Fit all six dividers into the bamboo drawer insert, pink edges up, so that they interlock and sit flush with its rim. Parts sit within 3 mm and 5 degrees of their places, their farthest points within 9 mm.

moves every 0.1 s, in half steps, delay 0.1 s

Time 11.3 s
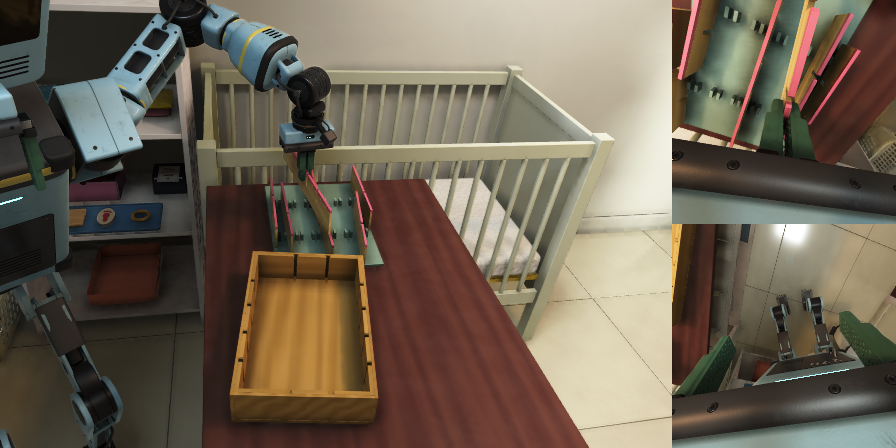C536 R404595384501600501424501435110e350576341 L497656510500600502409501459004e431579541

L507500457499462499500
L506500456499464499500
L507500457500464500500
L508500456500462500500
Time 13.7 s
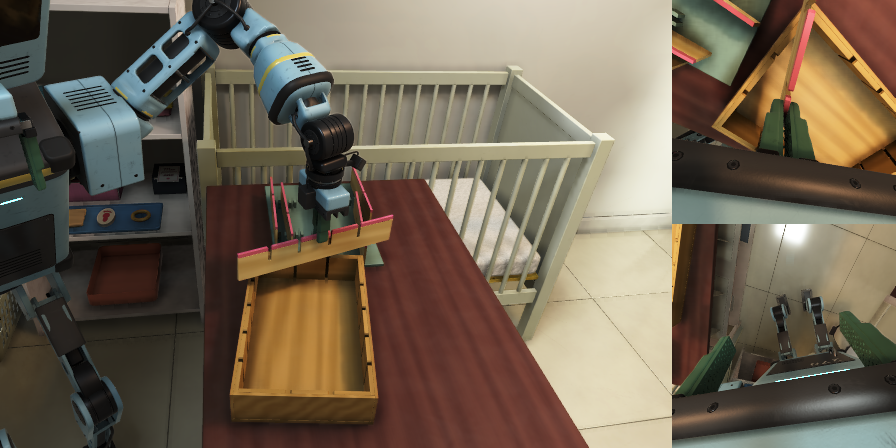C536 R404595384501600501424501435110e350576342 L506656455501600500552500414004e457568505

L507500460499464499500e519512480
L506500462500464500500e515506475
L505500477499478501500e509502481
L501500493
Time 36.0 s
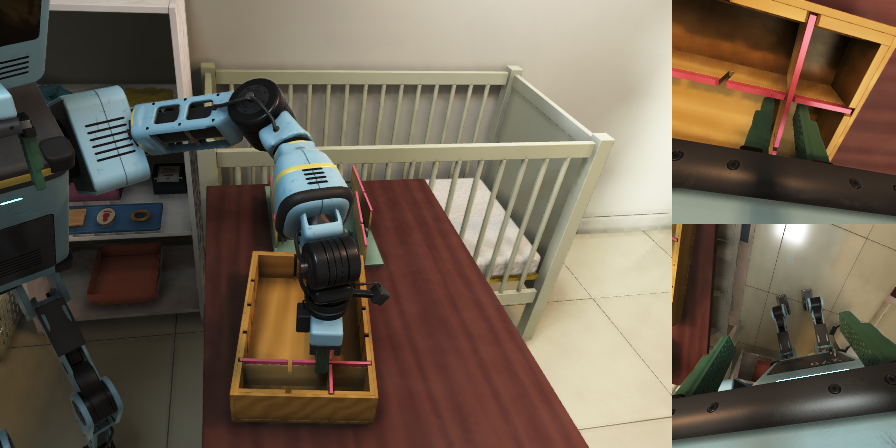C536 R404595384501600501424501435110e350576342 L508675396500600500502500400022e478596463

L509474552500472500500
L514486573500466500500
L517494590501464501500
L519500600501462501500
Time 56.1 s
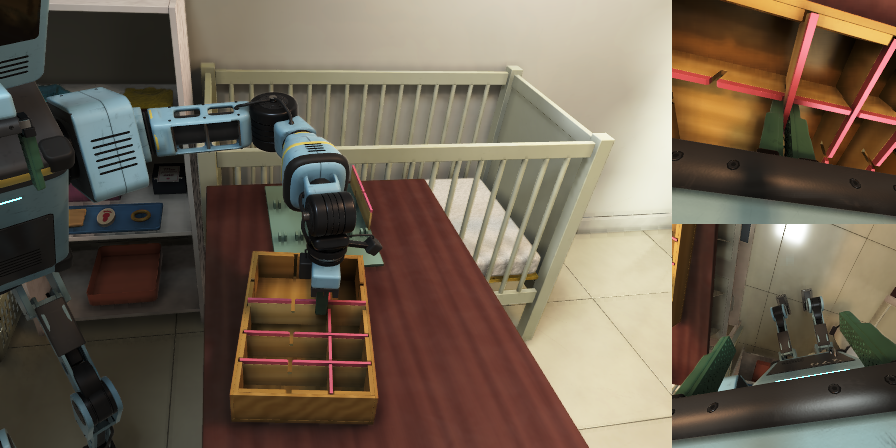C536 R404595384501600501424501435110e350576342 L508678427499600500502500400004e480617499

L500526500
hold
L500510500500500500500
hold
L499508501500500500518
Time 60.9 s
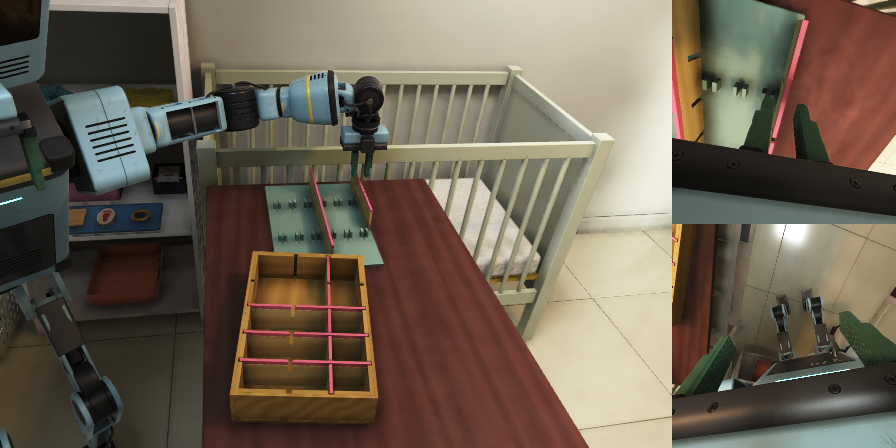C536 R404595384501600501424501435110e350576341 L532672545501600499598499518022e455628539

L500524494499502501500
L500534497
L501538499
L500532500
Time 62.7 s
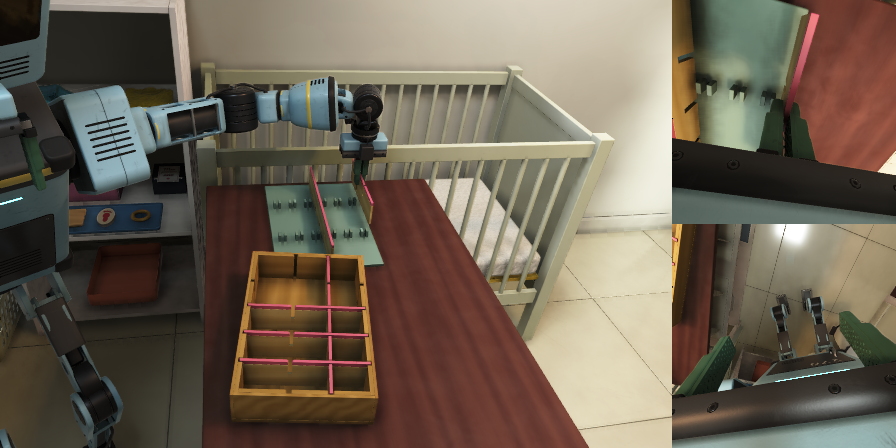C536 R404595384501600501424501435110e350576341 L532672544501600498599499517004e455628539

L498434487501508501500
L495456473500518500500
L489474459500526500500
L485490443500532500500
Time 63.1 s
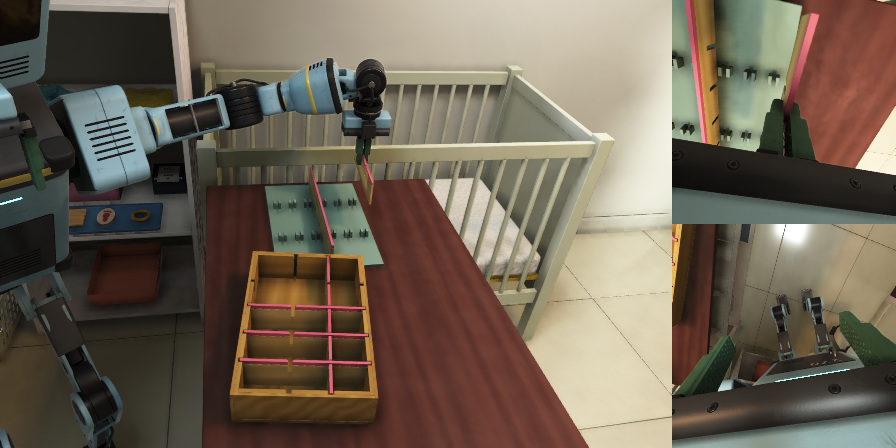C536 R404595384501600501424501435110e350576341 L531659540501600499600499507004e456627538

L483498430499538501500
L482500423499538501500
L481500417500538500500e496498504
L480500416500538500500
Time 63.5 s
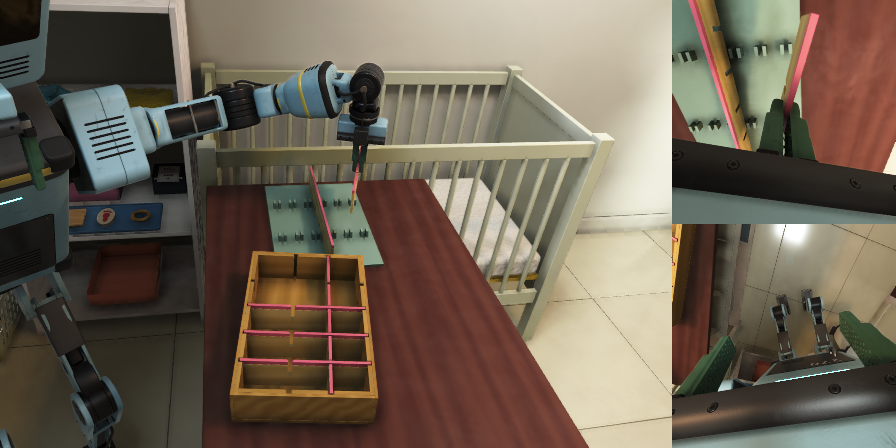C536 R404595384501600501424501435110e350576342 L528658527500600499599499483004e455628539

L480500416499538501500
L480500416499538501500
L480500416499538501500
L480500416500538500500
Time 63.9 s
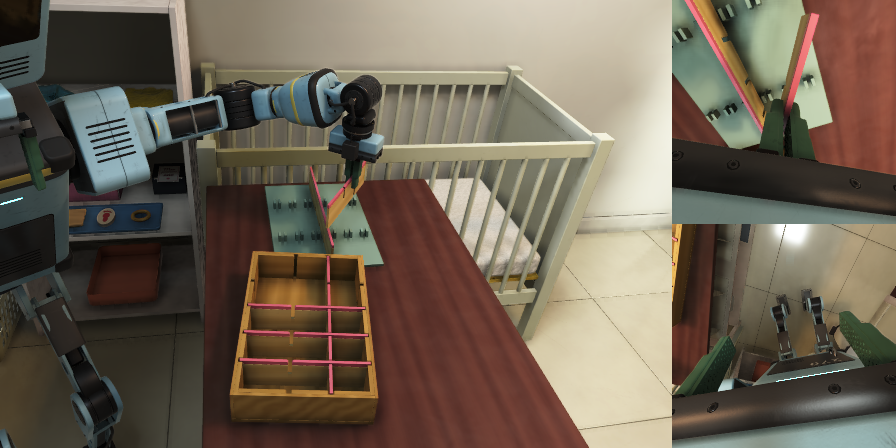C536 R404595384501600501424501435110e350576342 L523659506500600499588500453004e456627538

L480498419500538500500
L480498419499538501500
L480500416499538501500
L480500416499538501500
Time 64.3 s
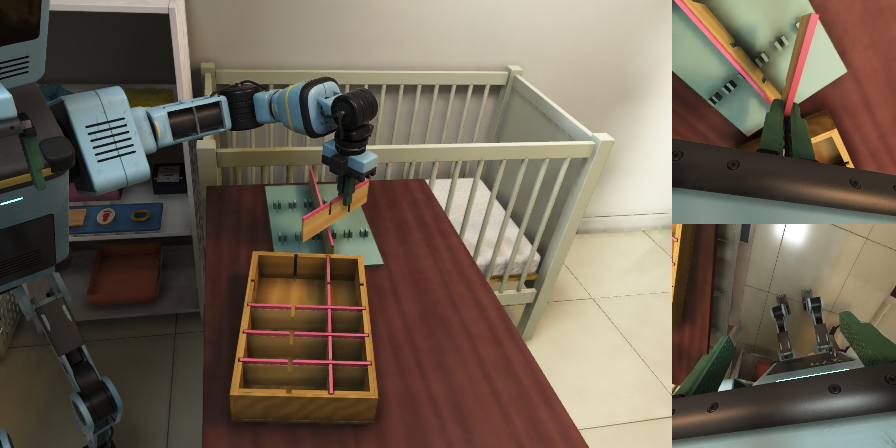C536 R404595384501600501424501435110e350576342 L519658490500600500573500432004e459626535

L481500417500538500500
L481500417500536500500
L479500417499536501500
L479502417499538501500
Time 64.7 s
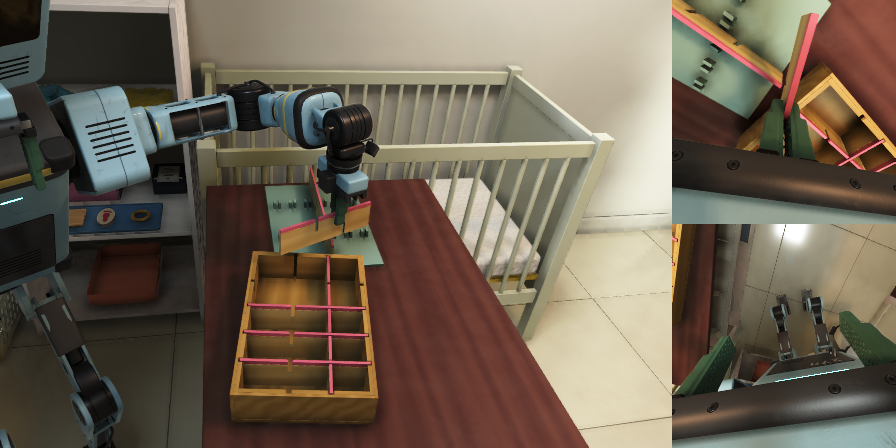C536 R404595384501600500424501435110e350576342 L514659470499600500548501412004e467621526

L481504417497538500500
L482508423499538499500
L483510430500538500500
L487512444500534500500
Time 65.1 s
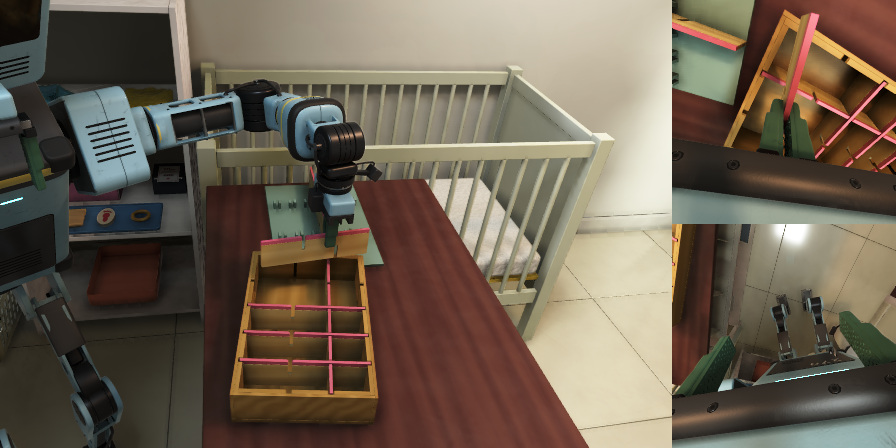C536 R404595384501600501424501435110e350576342 L509660452499600500520500402004e472616517

L491512459499528501500e516498474
L495508476499518501500
L497506489500510500500
hold
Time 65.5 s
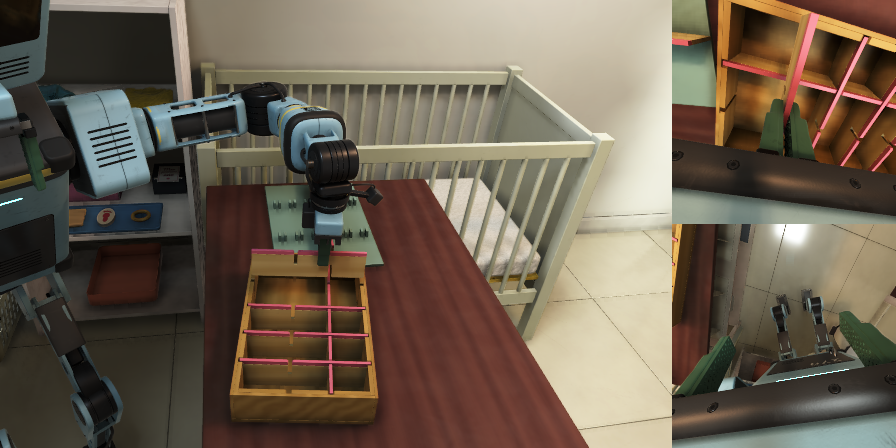C536 R404595384501600501424501435110e350576342 L508662445498600500503500400004e474616513

L499500499
hold
hold
L500506500
L501510501
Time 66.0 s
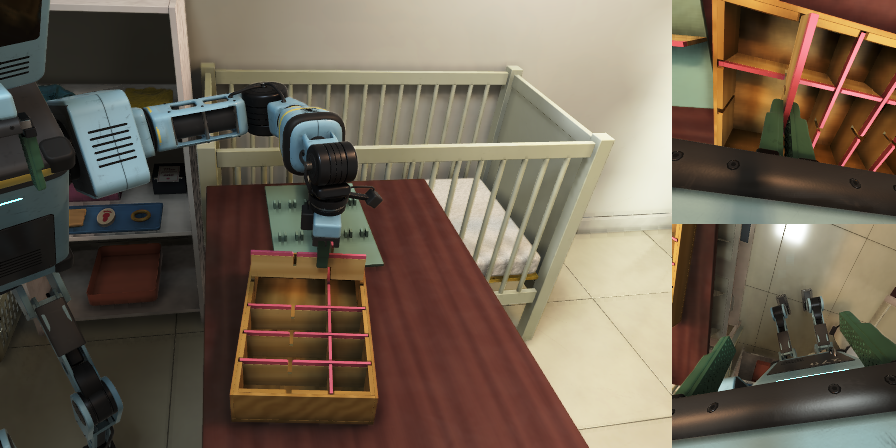C536 R404595384501600501424501435110e350576342 L507663444499600500501500400004e475616513

L501512501
L500512500
L500514500
L500514500
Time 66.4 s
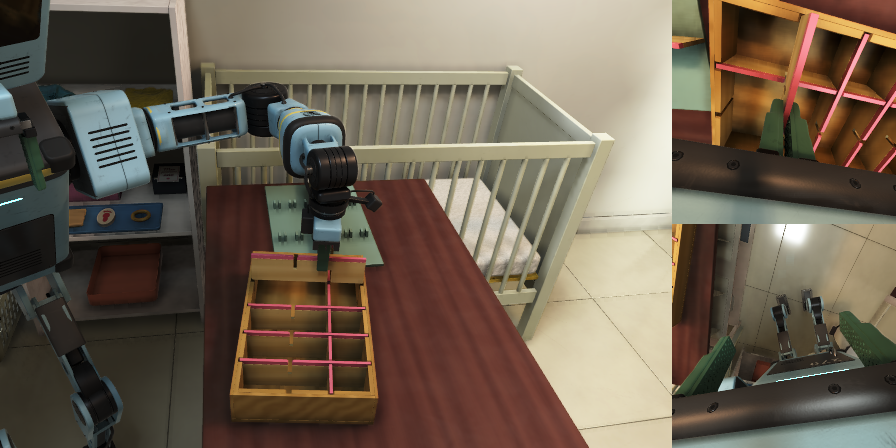C536 R404595384501600501424501435110e350576342 L508665444499600500501500400004e475617513

L500516500
L500518500
L500520500
L500522500
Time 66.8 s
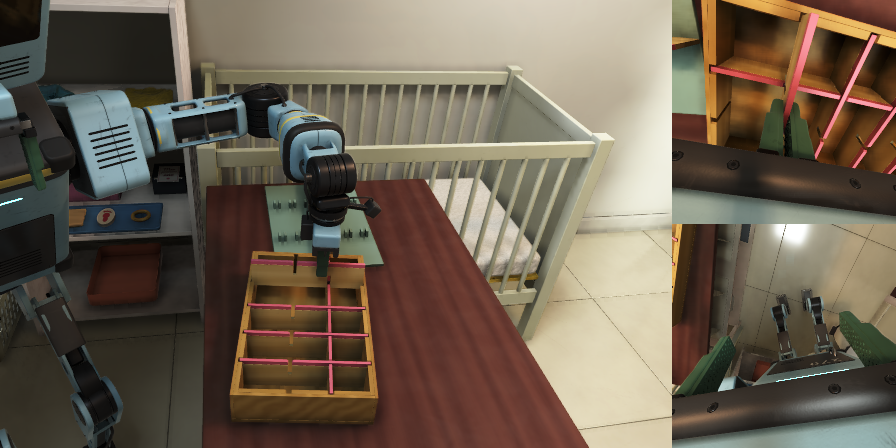C536 R404595384501600501424501435110e350576342 L508669444499600500501500400004e474617513

L499524501
L500522500499500501500
L500522500
L500522500
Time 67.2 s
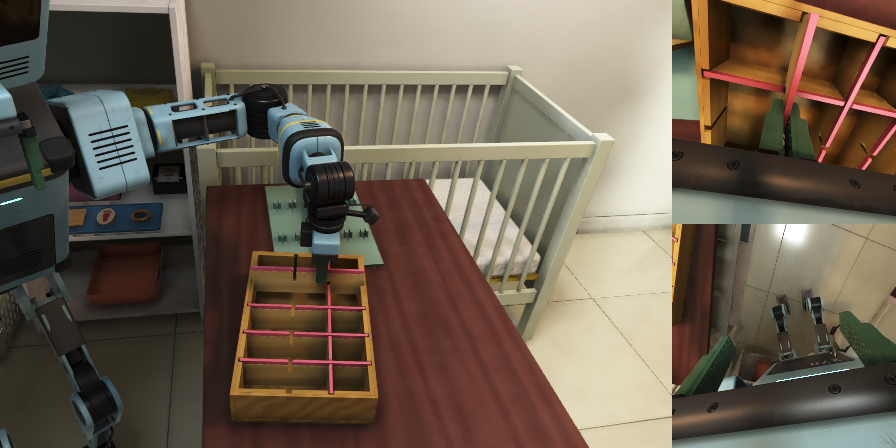C536 R404595384501600501424501435110e350576342 L508673444499600500501500400004e474618514

L500526500500500500500
L500532500
L500536500
L500534500
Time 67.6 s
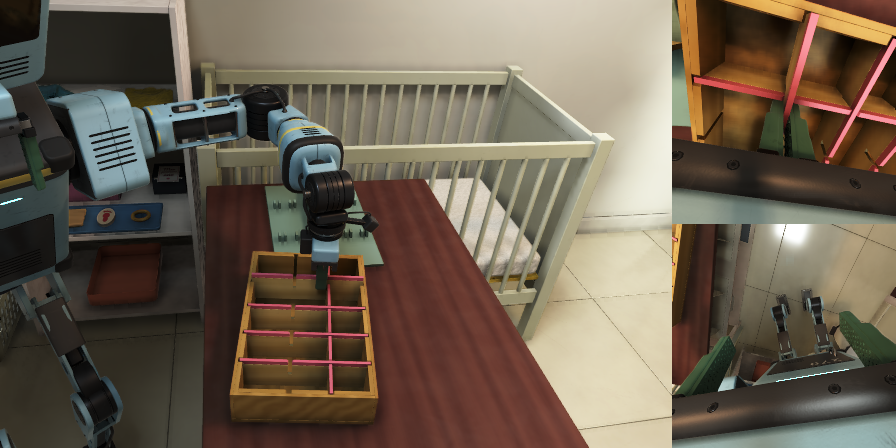C536 R404595384501600501424501435110e350576342 L508678444499600500501500400004e475619514

L500522500
hold
hold
hold
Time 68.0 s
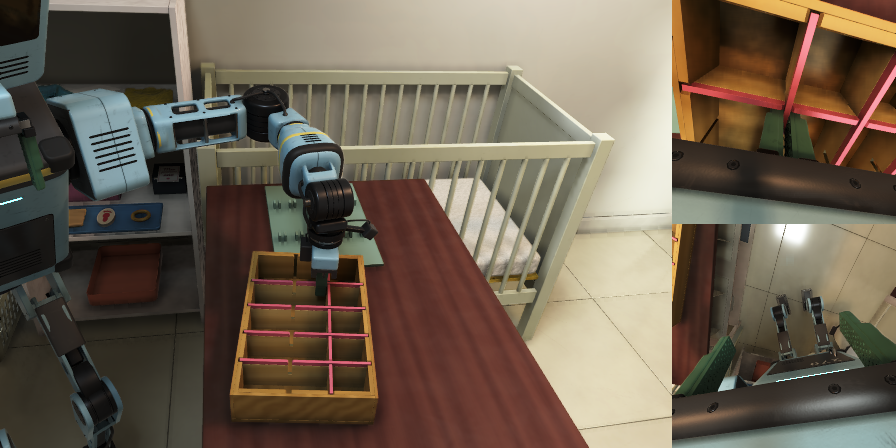C536 R404595384501600501424501435110e350576342 L508681444499600500501500400004e475619513

L499506501500500500518
L499502501
L500498500
hold
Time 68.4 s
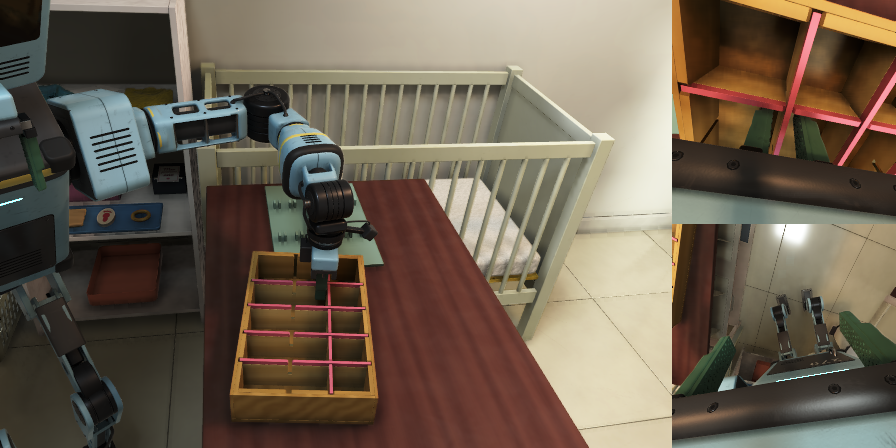C536 R404595384501600501424501435110e350576342 L508681444499600500501500400022e475619513

hold
hold
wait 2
L500484500
L500466500
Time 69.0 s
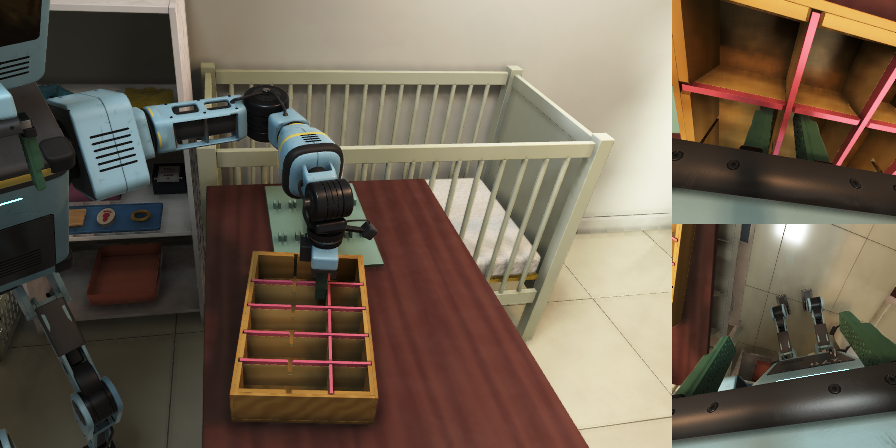C536 R404595384501600501424501435110e350576342 L508680444499600500501500400022e474619514

L500454503500498500500
L499452510500492500500
L501460520500482500500
L501472531500474500500
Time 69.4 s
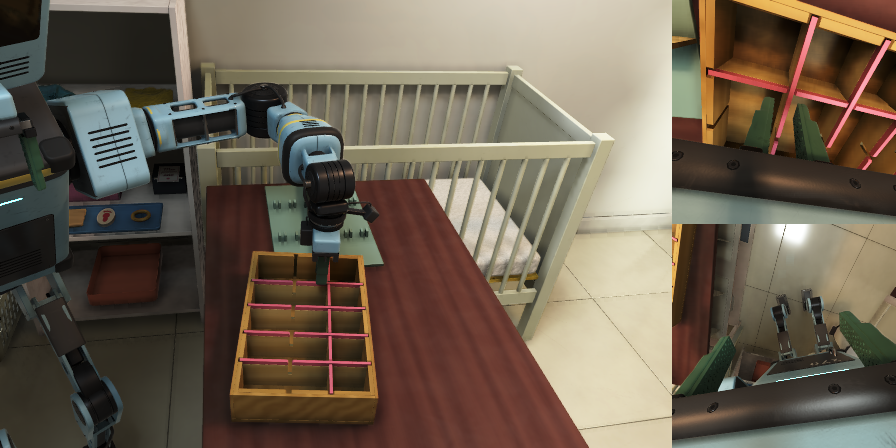C536 R404595384501600501424501435110e350576342 L508671445499600499506499400022e474618515

L499486543501468501500
L498494552501462501500
L499498559500462500500
L499500562500462500500
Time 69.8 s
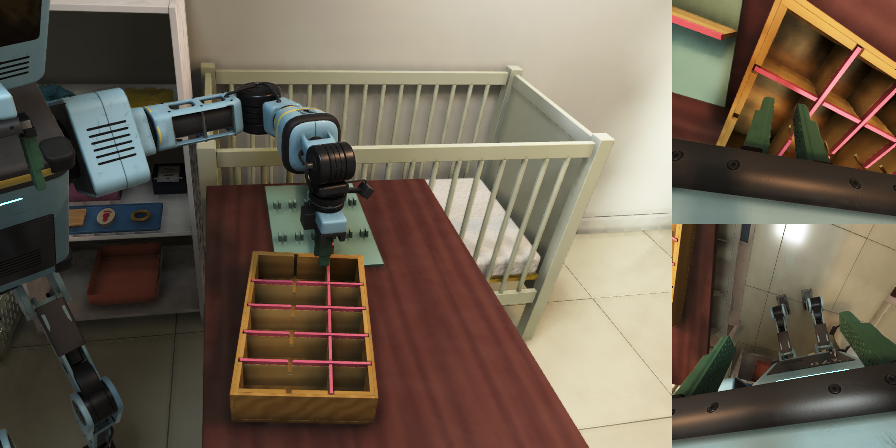C536 R404595384501600501424501435110e350576342 L507668455499600500531500405022e470619521

L498502564500462500500
L498500564500462500500
L499500562501462499500e469512536
L499500562503462500500e469510534
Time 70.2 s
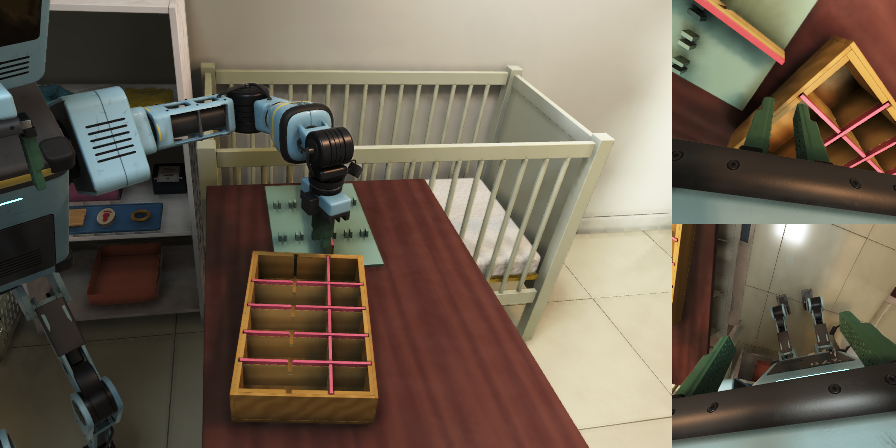C536 R404595384501600501424501435110e350576342 L507668469500600499557499418022e463624531

L498500561501462501500e467512535
L498502564500462500500
L498500564500462500500
L499498562500462500500
